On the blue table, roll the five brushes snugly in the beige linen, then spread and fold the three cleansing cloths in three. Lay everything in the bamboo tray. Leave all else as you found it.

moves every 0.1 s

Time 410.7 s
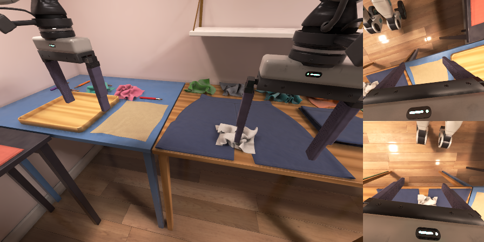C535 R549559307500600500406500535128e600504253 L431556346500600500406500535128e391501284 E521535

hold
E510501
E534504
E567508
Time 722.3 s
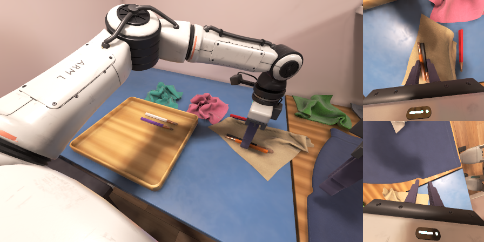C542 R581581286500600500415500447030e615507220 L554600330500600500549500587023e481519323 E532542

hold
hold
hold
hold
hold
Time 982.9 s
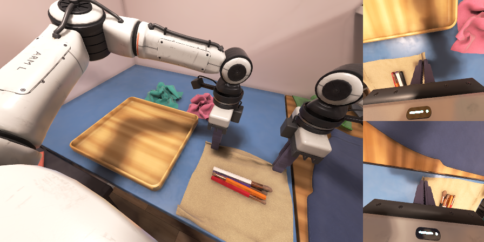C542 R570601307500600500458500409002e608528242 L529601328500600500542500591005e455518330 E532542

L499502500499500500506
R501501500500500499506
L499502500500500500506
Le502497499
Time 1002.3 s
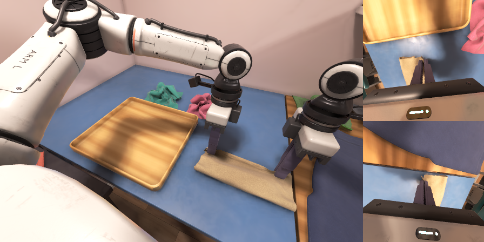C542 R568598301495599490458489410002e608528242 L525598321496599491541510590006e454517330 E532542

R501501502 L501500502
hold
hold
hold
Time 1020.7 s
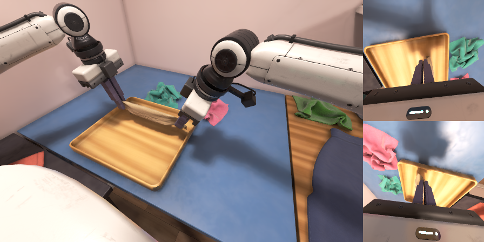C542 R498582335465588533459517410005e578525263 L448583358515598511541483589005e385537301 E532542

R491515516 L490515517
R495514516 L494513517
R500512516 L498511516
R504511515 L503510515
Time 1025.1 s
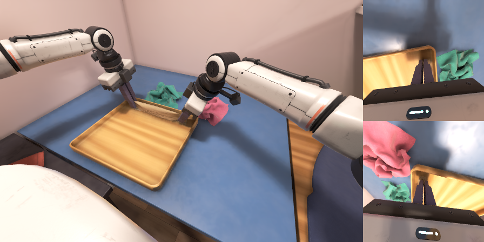C542 R501595355465588533459517411005e563537268 L451597378515598512541483590005e394531311 E532542

L501501500
hold
hold
hold
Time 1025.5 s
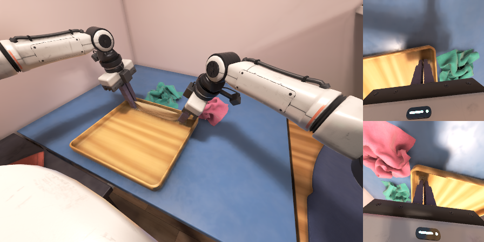C542 R501595355465588533459517411005e564537268 L451597378515598512541483590005e394531312 E532542

R500500500500500500517 L500500500500500500518
hold
hold
hold
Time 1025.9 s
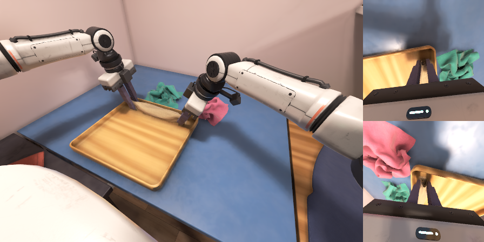C542 R501595355465588533459517411022e564537268 L451597378515598512541483590023e394531312 E532542

hold
hold
hold
hold
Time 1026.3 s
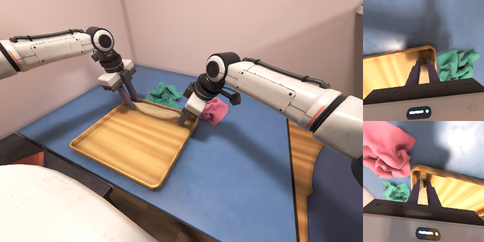C542 R501595355465588533459517411022e564537268 L451597378515598512541483590023e394531312 E532542

R501498499 L500498500
R502496498500500500503 L498496500500500500503
R504493497 L497493501
R505491496500500500504 L496490501
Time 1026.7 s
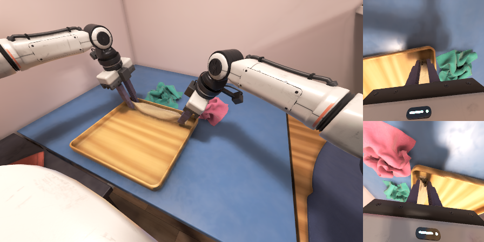C542 R502593354465588533459517411026e565536268 L450595379515598512541483590026e394531311 E532542

R507486494 L496486500
R509482492e513486496 L496482500
R512477489 L497478498
R515474487 L501475497
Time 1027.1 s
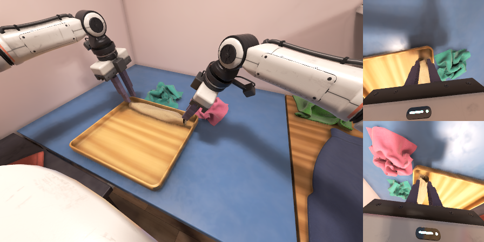C542 R507584350465588534459518411026e572530266 L449586378516598512541482590026e393530311 E532542

R519477484499500499500 L509476494
R522482483499500498500 L517480491499501501500
R525489482498500498500 L525485489
R527494482498500498500e523492488 L532490487
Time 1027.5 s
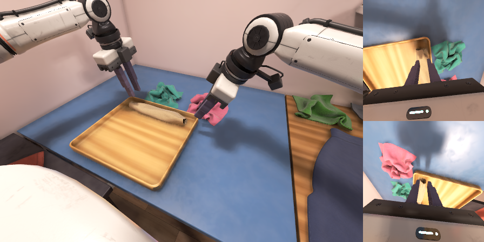C542 R517577342468589532459517411026e582525261 L458578374515598511542483589026e396527313 E532542

R528497482498500498500e522493488 L536492486
R528498481497501497500e521493486 L537492485
R528498481497501497500 L538492485499500500500e518484509
R528498481498500497500 L538492485
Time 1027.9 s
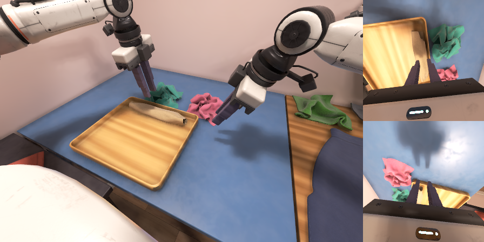C542 R529576334472591530458517411026e592522255 L474574367514598511542484589026e403521317 E532542

R529498481498500498500 L538492485499500500500
R529498481497500498500 L537493485
R528498481497500497500 L537492485
R528498481498501497500 L537492485e525486508
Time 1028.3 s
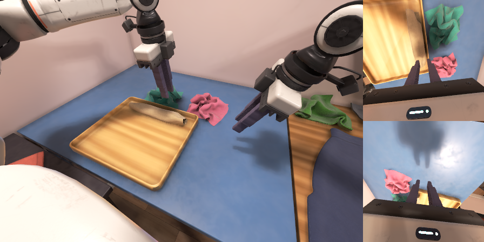C542 R542575325475593527459515410026e601522247 L491571361514599510542485590026e413516321 E532542

R528498482498501497500 L538492486499500500500e527485507
R529498482497500497500 L537492486e529487506
R527498483498500497500e513496483 L535493486e527489505
R523498484498500498500e512496483 L531493488e525490503
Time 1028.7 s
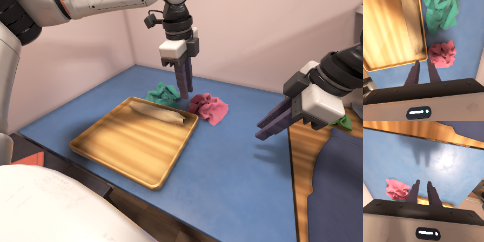C542 R554574318479594525459515410026e608521239 L507568354513599509542486590026e426510324 E532542

R517499487498500498500 L524495491
R513500492 L516497494499500500500
R506499496 L508498497
hold
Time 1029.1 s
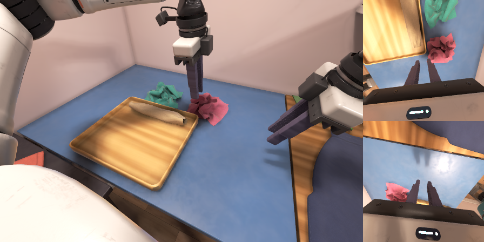C542 R559574314481595524459514410026e611520235 L513566352513599509542487590026e433507325 E532542

R500500500
hold
R500500501500501500500
R497502506500502501500
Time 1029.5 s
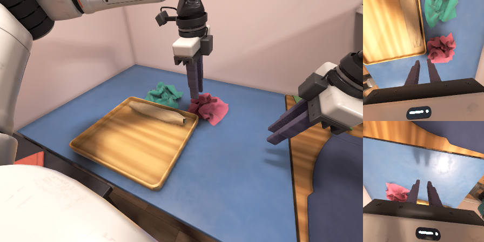C542 R559574315481595524458514410026e611520235 L513566352513599509542486590026e433507325 E532542

R493505512500503502500
R489508519499504503500
R486510525499505503500
R483512530499507504500
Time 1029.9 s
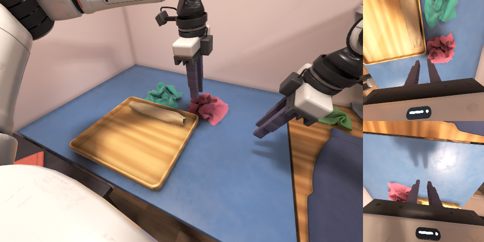C542 R553577324478595524451511413026e607522242 L513566352513599509542486590026e433507325 E532542

R482512533500508505500e479505524
R481513533500508505500
R481513533500507505500
R482513533500507505500
